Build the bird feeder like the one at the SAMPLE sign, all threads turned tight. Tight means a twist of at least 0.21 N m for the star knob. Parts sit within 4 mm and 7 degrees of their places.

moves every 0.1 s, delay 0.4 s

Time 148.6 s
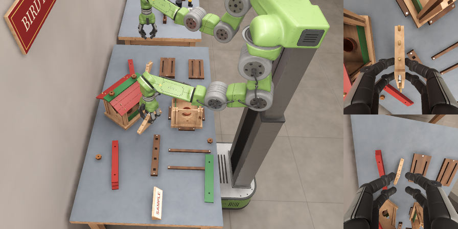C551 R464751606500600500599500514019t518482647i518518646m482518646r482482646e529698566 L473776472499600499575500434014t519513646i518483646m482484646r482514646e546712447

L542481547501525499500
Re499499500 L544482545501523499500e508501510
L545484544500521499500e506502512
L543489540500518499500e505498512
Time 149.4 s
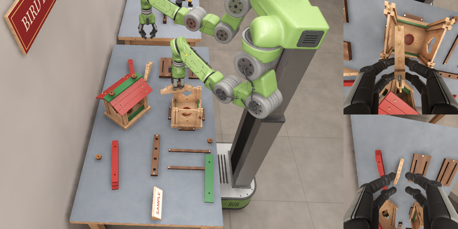C551 R464751606500600500599500514019t518482647i518518646m482518646r482482646e529698566 L509761513498600499511499401014t519513646i518483646m482484646r482514646e558709454

L506510503500501499500
L502506500
hold
L501500499501500500500
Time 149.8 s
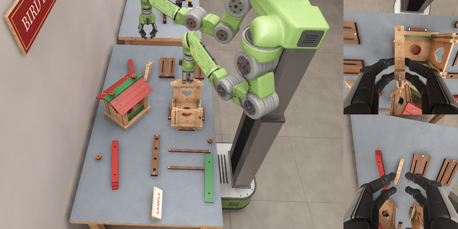C551 R464751606500600500599500514019t518482647i518518646m482518646r482482646e529698566 L521763523499600499498499400014t519513646i518483646m482484646r482514646e561709457

hold
hold
hold
hold
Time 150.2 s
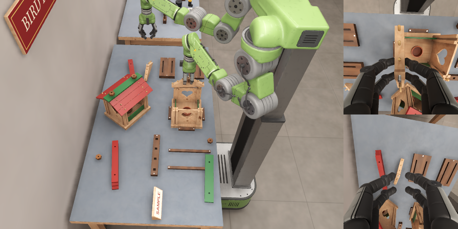C551 R464751606500600500599500514019t518482647i518518646m482518646r482482646e529698566 L521765524500600499497499400014t519512646i518483646m482484646r482514646e561710458

L501500498
hold
L501500498
hold
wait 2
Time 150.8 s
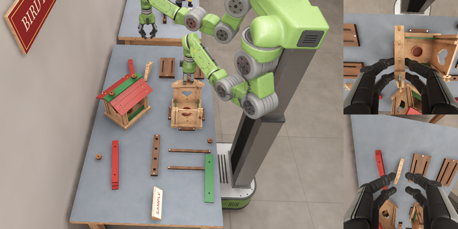C551 R464751606500600500599500514019t518482647i518518646m482518646r482482646e529698566 L521765523500600500497500400014t519512646i518483646m482484646r482514646e561710458

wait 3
L501500498500502501500
L502500498500504503500
L502502498501504503500
L501504498
L501506498t500484492i500526488m500526488
L501499499500500500500
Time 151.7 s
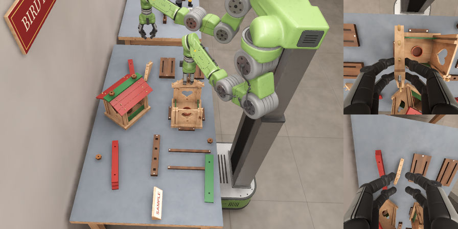C551 R464751606500600500599500514019t518482647i518518646m482518646r482482646e529698566 L521765523500600500496500400014t519512646i518483646m482484646r482514646e561711457

L501497499
hold
hold
L501499499500500501500
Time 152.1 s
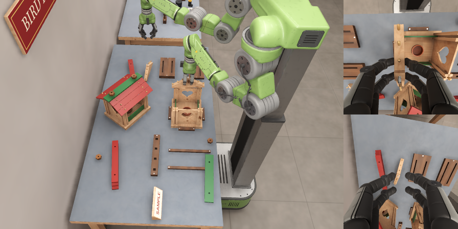C551 R464751606500600500599500514019t518482647i518518646m482518646r482482646e529698566 L521766523498600501493501400013t519512646i518482646m482484646r482514646e562712456

hold
hold
L501498498
L501497498
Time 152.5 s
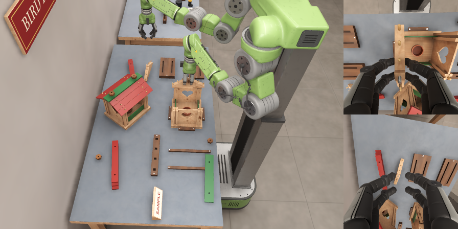C551 R464751606500600500599500514019t518482647i518518646m482518646r482482646e529698566 L521765523498600501493500400014t519513646i518483646m482484646r482514646e562711456

L501495499
L501494499
L501494499
L501495499
